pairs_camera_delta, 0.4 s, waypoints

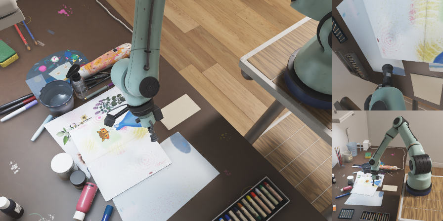R -31 79 880, 29 82 49, -45 -33 83, 40. Camera 843, -1 -55 -84

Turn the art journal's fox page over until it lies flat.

position x=+16 y=+30 z=+1 rotation rx=+22.0 ry=-12.2 rz=+7.6
